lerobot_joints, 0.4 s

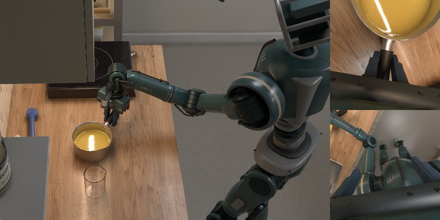R joints 156 -4 -99 54 -26 115 -112, 284 51 566, 0 0 -100, 0 -100 0, 110. L joints 47 -14 39 85 -48 -108 53, 505 369 53, 0 16 -99, 100 9 1, 25. Torso joints 483. Camera -389 1318 1468, 40 -57 -72, -77 -63 7
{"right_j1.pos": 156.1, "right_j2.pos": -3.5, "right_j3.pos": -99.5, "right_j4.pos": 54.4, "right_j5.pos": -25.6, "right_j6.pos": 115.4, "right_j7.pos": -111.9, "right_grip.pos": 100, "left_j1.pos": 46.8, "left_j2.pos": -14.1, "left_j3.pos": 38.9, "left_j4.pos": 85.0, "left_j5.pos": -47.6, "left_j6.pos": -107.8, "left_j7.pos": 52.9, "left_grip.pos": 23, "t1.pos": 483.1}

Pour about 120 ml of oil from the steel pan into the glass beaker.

{"right_j1.pos": 156.2, "right_j2.pos": -3.5, "right_j3.pos": -99.4, "right_j4.pos": 54.5, "right_j5.pos": -25.6, "right_j6.pos": 115.4, "right_j7.pos": -111.9, "right_grip.pos": 100, "left_j1.pos": 42.6, "left_j2.pos": -14.5, "left_j3.pos": 37.1, "left_j4.pos": 92.0, "left_j5.pos": -44.9, "left_j6.pos": -109.8, "left_j7.pos": 40.1, "left_grip.pos": 0, "t1.pos": 483.1}
